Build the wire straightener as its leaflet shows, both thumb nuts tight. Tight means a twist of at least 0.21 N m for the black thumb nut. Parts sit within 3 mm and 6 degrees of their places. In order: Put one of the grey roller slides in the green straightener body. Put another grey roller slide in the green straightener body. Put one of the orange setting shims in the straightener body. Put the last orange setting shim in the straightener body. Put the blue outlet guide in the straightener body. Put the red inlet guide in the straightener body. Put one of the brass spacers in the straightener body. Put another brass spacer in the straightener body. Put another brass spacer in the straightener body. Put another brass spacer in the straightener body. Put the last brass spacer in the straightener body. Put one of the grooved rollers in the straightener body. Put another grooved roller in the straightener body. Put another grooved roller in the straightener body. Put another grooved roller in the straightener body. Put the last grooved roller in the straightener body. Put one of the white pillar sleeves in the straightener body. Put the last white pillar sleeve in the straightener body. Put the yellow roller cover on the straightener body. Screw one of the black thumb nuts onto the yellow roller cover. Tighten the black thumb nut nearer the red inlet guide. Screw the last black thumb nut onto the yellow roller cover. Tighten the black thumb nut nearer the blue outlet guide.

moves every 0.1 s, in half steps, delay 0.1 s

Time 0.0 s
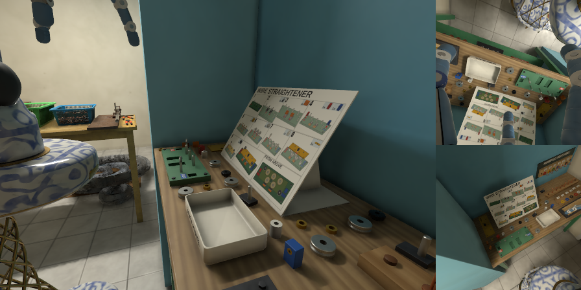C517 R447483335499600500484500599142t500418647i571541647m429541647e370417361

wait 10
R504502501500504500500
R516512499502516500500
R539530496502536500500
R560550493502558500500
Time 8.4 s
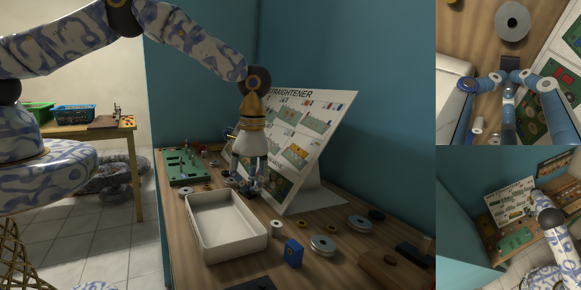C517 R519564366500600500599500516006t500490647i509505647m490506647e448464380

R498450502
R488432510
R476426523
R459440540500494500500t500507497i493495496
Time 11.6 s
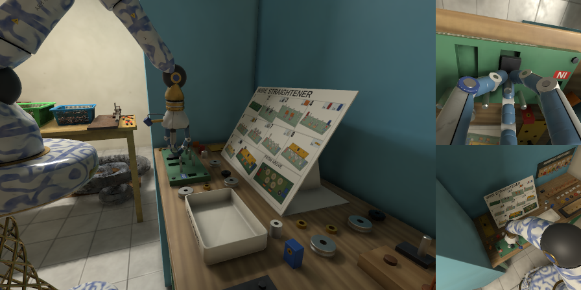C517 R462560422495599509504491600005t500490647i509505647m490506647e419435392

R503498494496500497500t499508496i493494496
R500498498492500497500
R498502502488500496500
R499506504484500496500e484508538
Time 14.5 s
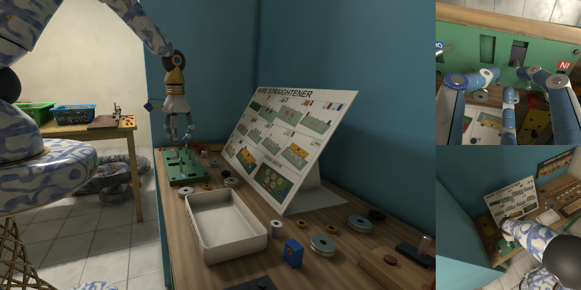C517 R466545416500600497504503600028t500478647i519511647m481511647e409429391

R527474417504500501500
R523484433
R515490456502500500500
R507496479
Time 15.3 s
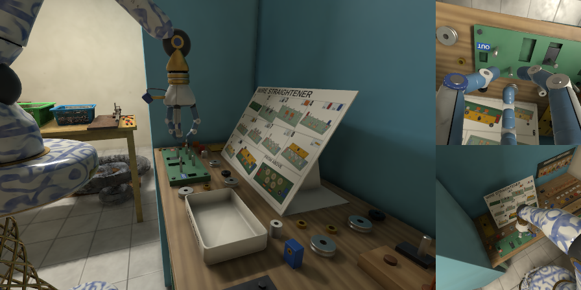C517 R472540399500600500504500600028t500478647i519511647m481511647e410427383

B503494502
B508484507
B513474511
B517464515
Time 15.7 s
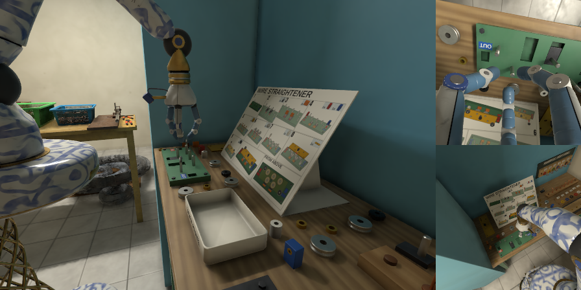C517 R474540397500600500502500600028t500478647i519511647m481511647e413427378

B522456519
B525450521
B527446523
B528444524
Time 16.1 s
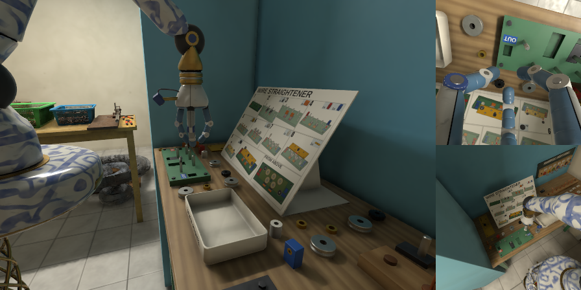C517 R486540385500600500497500600028t500478647i519511647m481511647e426427362

B529444524
B527446522
B524452520
B521458518
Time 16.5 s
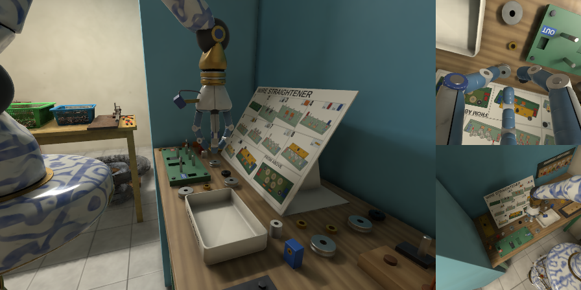C517 R500540373500600500489500599028t500478647i519511647m481511647e442427346

B516467514
B511477509
B506488504
hold
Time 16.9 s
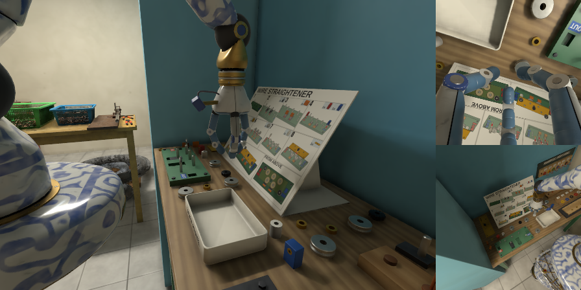C517 R508540366500600500486500599028t500478647i519511647m481511647e450427339

hold
hold
hold
R512504478500508500500
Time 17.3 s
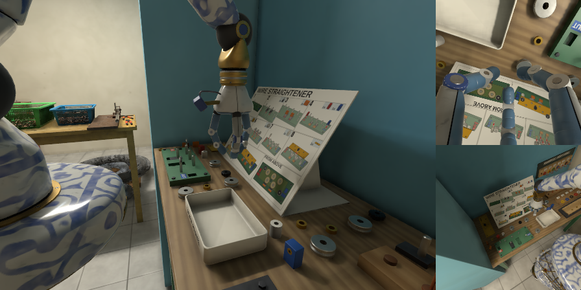C517 R508540366500600500486500599028t500478647i519511647m481511647e450427339

R525510453500518498500
R542518428500534498500
R553524407501548496500
R558524400501556494500
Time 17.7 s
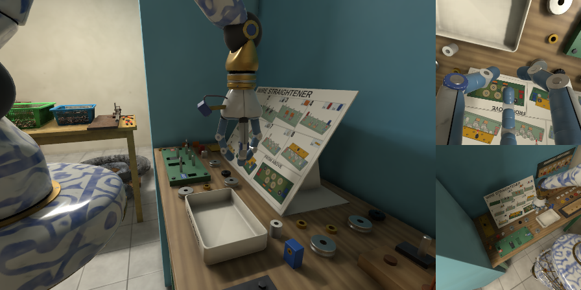C517 R515543354501600500505500600028t500478647i519511647m481511647e455429336

R556524399501560494500
R556524403501562494500
R555522409501562494500
R563518419501562494500
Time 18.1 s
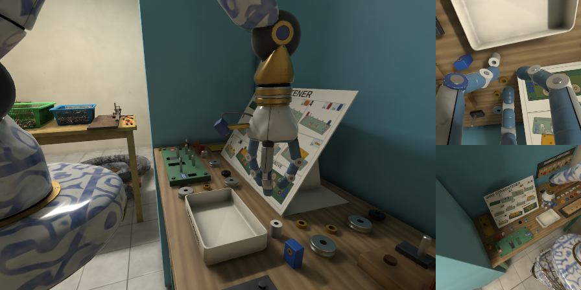C517 R528548333505600500549498587028t500478647i519511647m481511647e464433333

R574516431503562494500e551538500
R587512449503562492500e556548507
R596506466503560492500e557554509
R606502482505560493500e559564509
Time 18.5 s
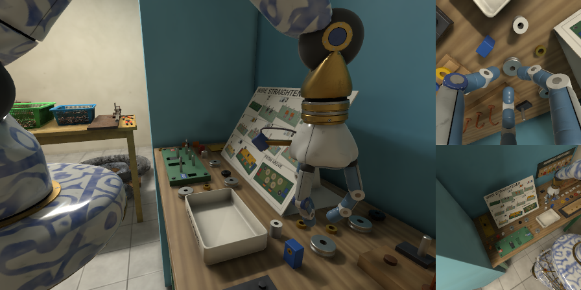C517 R545551319508600498584494554028t500478647i519511647m481511647e476444334

R615502492505560493500
R618500496505556493500
R614498498505548491500
R589500498505534493500
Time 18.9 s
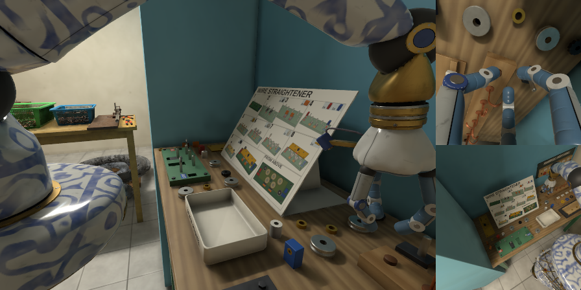C517 R570552317511599497599489513028t500478647i519511647m481511647e490462333

R559500499503520494500
R528498500501510496500
R508498503
R502498502
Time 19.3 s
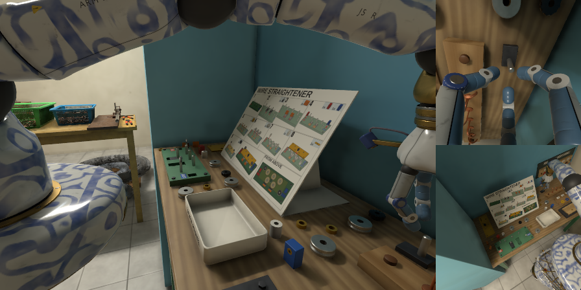C517 R581552316513599497599487499028t500478647i519511647m481511647e495470330

hold
R500502500
R502518502500496498500
R506534503
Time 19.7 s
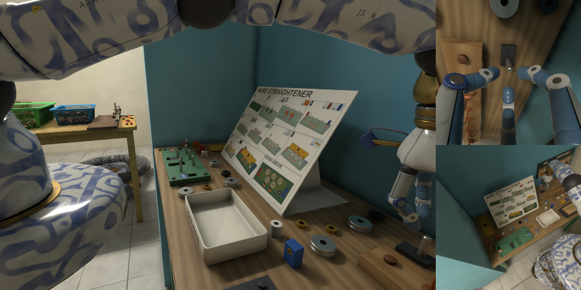C517 R581553317514599497599486499028t500478647i519511647m481511647e495471330

R506540501500496500500
R506540501
R506536501
R504530501
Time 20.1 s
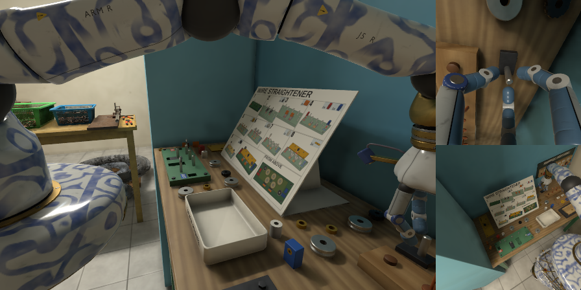C517 R583561317514599498599486502028t500478647i519511647m481511647e497476330

R502516500
hold
hold
Rt500503500i497498500m502498500
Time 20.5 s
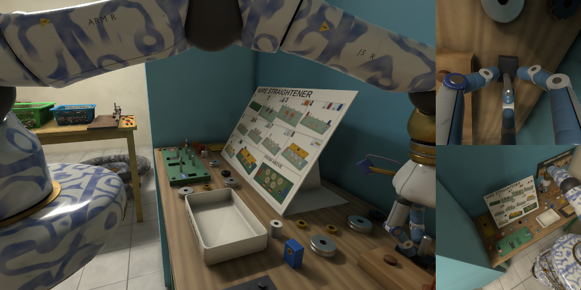C517 R583564317514599498599486502028t500478647i519511647m481511647e498478330

Rt500505500i495497500m504497500
Rt500505500m504497500
Rt500505500i495497500m505498500
Rt500505500i495497500m505498500
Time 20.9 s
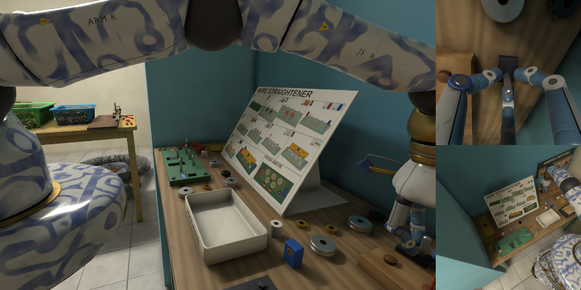C517 R583564317514599498599486502017t500483647i514508647m485508647e498477330

Rt500505500i495497500m505498500
Rt500505500i495497500m505497500
Rt500505500i495497500m505497500
Rt500500499i495497499m500499499
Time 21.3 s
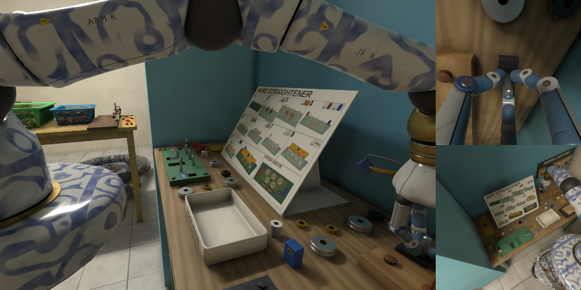C517 R583564317514599498599486502007t500488647i509505648m489507648e497477330

Rt500503499i497498498m504497498
Rt500507496i493496495m508495495
Rt500507497i494496496
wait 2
R492474499
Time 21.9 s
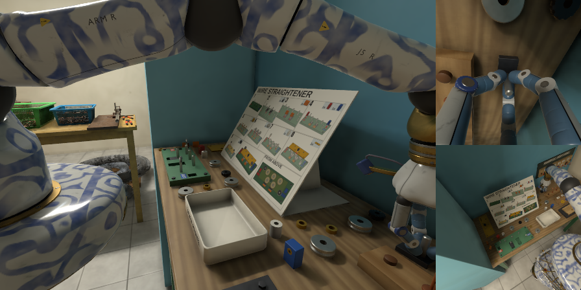C517 R583564317514599498599486502006t500489647i508505647m490506647e498478330

R482448499
R472430500
R464422500
R448426506t500507497i493496496m508494496e454422525
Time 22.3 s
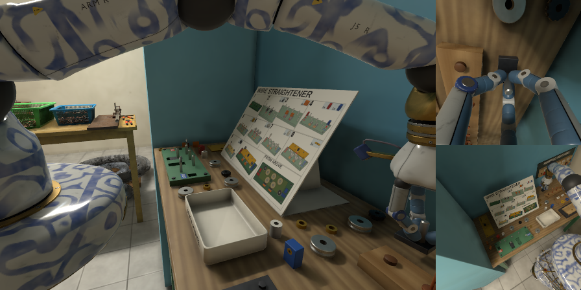C517 R579553317514599498599486502006t500489647i508504647m490506647e492464332

R433440516500498500500i492496495m509494495
R413460529500490502500t500508496
R393478538499480504500
R384490543497472504500
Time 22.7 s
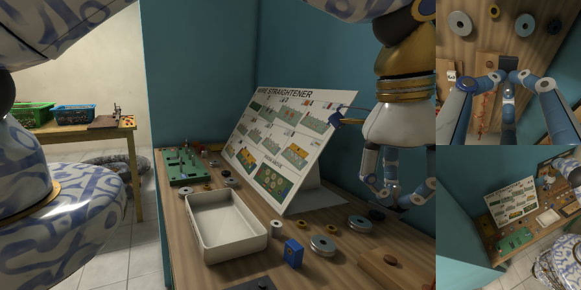C517 R562542321515599499599485507005t500489647i508504647m490506647e477445337

R381496546497466506500m509493495
R381500550499464506500
R381500552499462506500
R385500561499458504500
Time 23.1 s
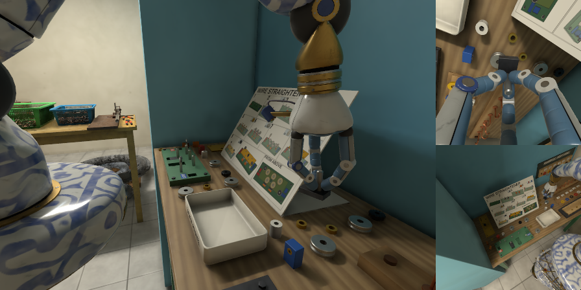C517 R536541332513599501594487532005t500489647i507504646m490506647e459431337

R394500572499456504500
R406500584499456504500
R414500596499456504500
R418500600499454504500e456488511
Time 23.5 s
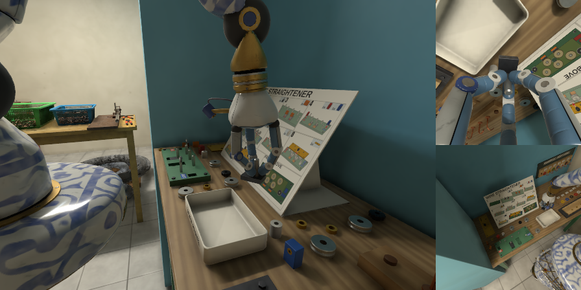C517 R514541348511599505579488561005t500489647i507504646m490506647e445424336

R419498603502454502500
R421498603502454502500
R421498603502456500500
R421500605502458500500
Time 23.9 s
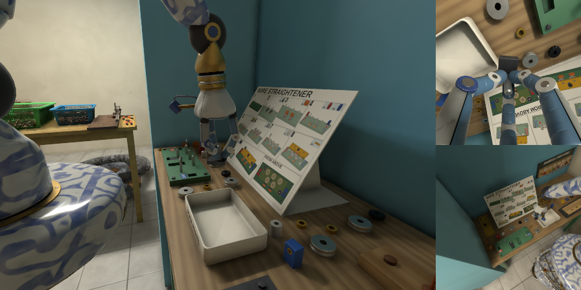C517 R496541371508599508553489584005t500489647i507504646m490506647e437423338

R421500603502458500500
R423498601502460500500
R421498601504464501500
R426502596504470501500
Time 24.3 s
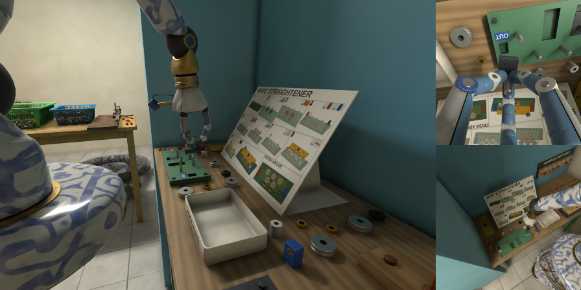C517 R478541393506599511525488596005t500489647i507504646m490506647e433424344

R436510583502474498500
R459524554502480498500
R482536526504488501500
R495526507
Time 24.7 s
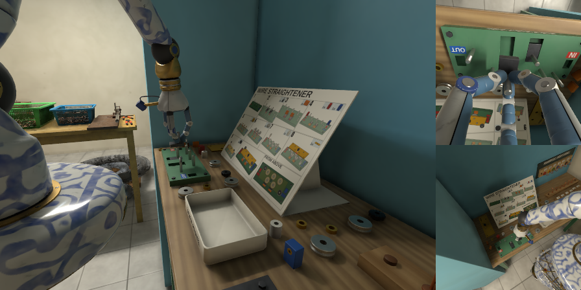C517 R467545408505599513507487599005t500489647i507504646m490506647e433427351

R500508500502498500500
hold
hold
hold
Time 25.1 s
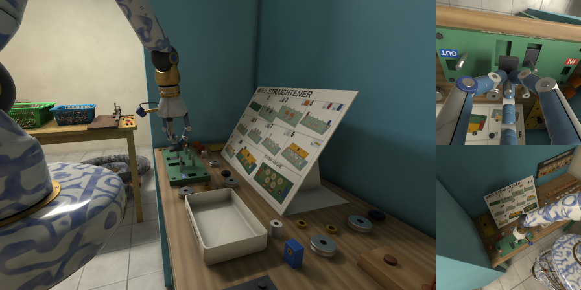C517 R466548409504599514506486599005t500489647i507504646m490506647e433427351

hold
R505514497504500503500e503504507
R507528495505500505500e517510511
R507534495507502505500
R503532496509502505500
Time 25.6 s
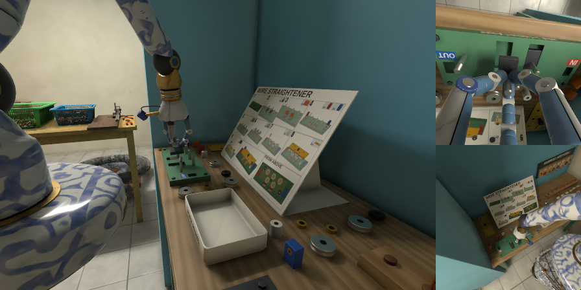C517 R467552408502599517507483598005t500489647i507504646m490506647e437429353

R500528498507500505500
R502524500506500503500
R500518498504500503500i493497496m509492494
R500512498
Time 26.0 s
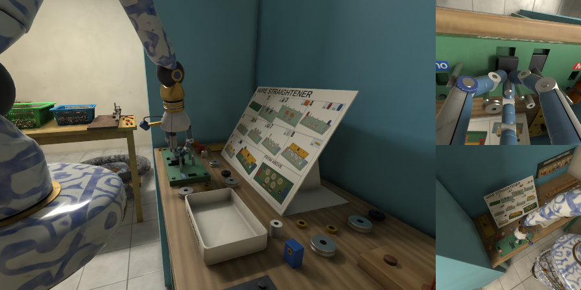C517 R467558408499598521508479597005t500489647i507504646m490506647e442431354

R500508500
R500504500
R501502496
R501500492
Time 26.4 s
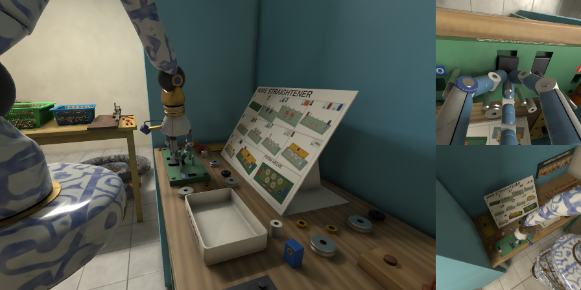C517 R467560408499598522508479597005t500489647i508505646m490506647e443432355

R501498494498500500500
R500498498494500497500
R500502502488500496500
R499506506484500496500
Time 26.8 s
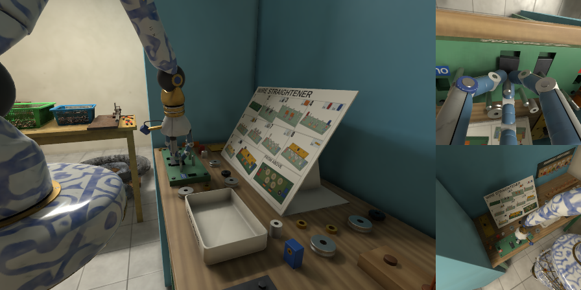C517 R468560407500598519507481598005t500489647i508505646m490506647e441432357

R499506506484500496500
R501504506489502494500
R503506505494502497500
R505506505
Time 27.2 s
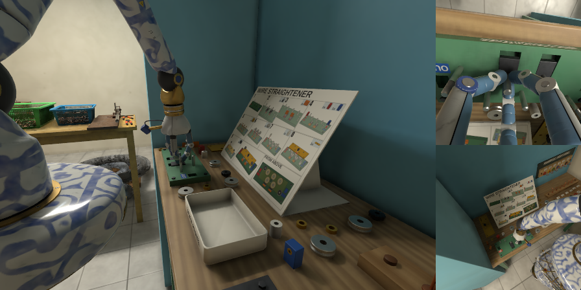C517 R468561408503600509507491599005t500489647i508505646m490506647e437434362

R504504503
hold
hold
Rt500504498i496498498m504496497
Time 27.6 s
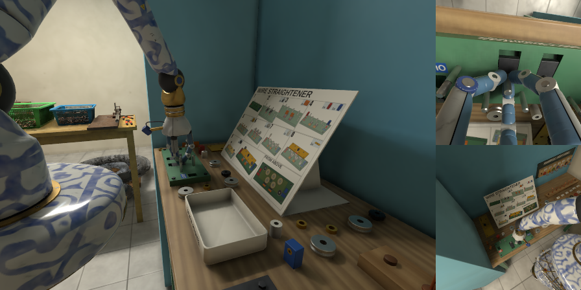C517 R468562408503600509508491599005t500489647i508505646m490506647e437435363

Rt500499500i499500500m501500500
Ri501501500m499500500
Rt500499500i501501500m499501500
Rt500498500i502501500m498501500
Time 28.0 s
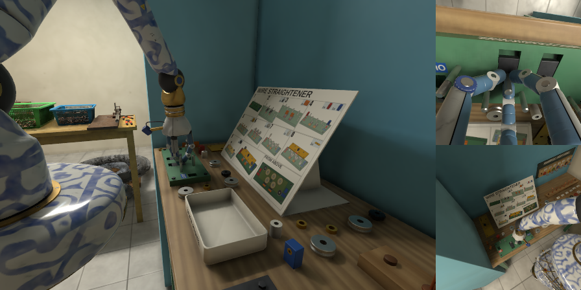C517 R468562408503600509508491599009t500487647i510505647m489507647e437435363

Rt500497500i502501500m497501500
Rt500495500i506504500m496502500
Ri505503500
hold
hold
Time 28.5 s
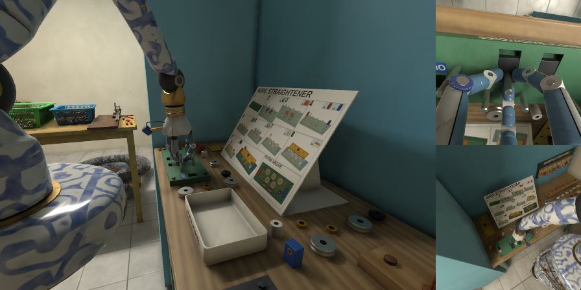C517 R468562408503600509508491599019t500482647i514508647m485509647e437435363

R500500500
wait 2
R500474502
R501446504t500499500i502501500m498501500
R503430519t500495500i505503500m495503500
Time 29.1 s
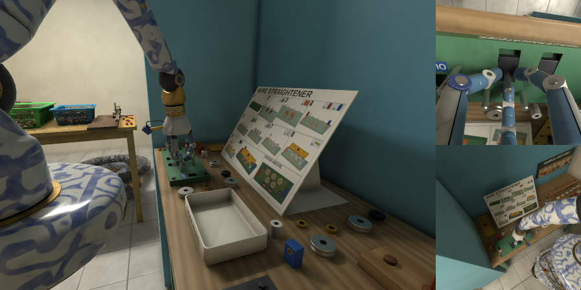C517 R468558409503600509508491599020t500482647i515509647m485509647e436432360

R506430539
R511448571502496502500
R515472596504490503500
R519490614508482503500e522544554
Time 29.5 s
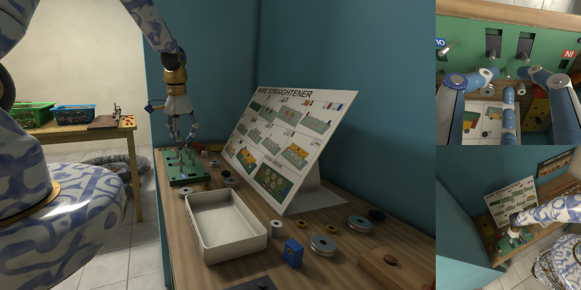C517 R470546418502599510506490599030t500477647i520511647m480511647e434432359

R519498622514478504500e532554558
R521500627516476504500e540562555
R521502625517474505500e542570553
R517512612517476505500
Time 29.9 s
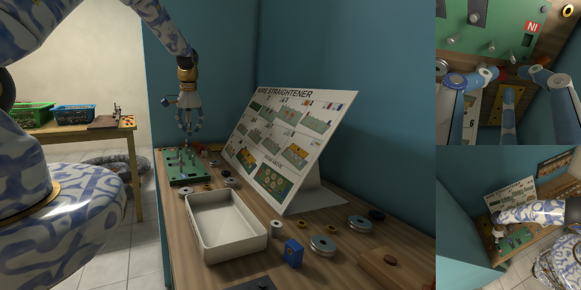C517 R474545444497599516492484598031t500477647i520512647m480512647e441443372

R512524593514482502500
R507536562512488502500
R501540533508492501500
R500526512
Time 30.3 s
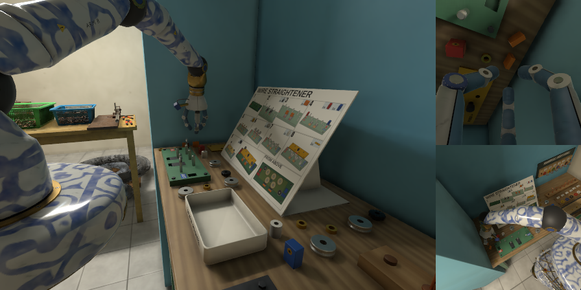C517 R476551465491597524478474594031t500477647i520512647m480512647e448461382

R499510504504498499500
hold
hold
R499518504
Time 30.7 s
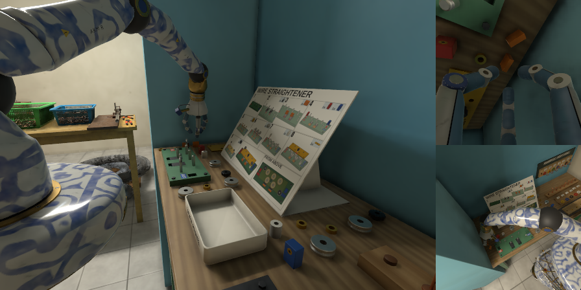C517 R476553466491596526476473593031t500477647i520512647m480512647e448461382

R497534508500502502500
R496540510
R496538510
R497534508
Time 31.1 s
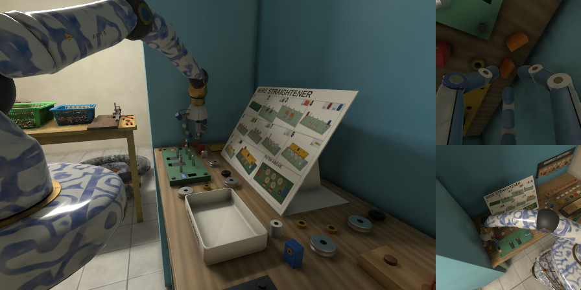C517 R475560468490596526477473593031t500477647i520512647m480512647e449467385

R497528508
R497516504
hold
hold
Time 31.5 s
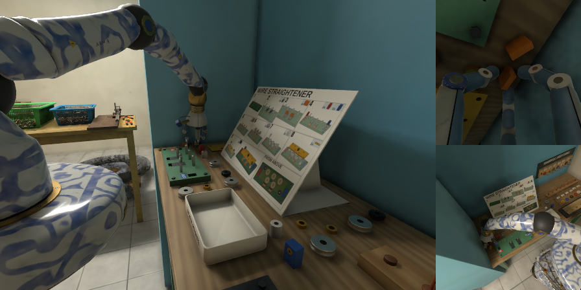C517 R475565469491596526477473593031t500477647i520512647m480512647e450470386

Rt500504500i497498500m503498500
Rt500506500i495497500m505497500
Rt500506500i495497500
Rt500506499i495497499m505497499
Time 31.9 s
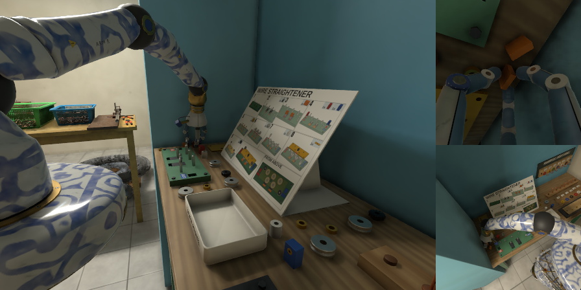C517 R475565469491596526477473593022t500482647i516510647m484510647e450470386

Rt500506499i495497499m505497499
Rt500506500i495497500m505497500
Rt500501500i499499500m500499500
Rt500504497i495496497m504497497
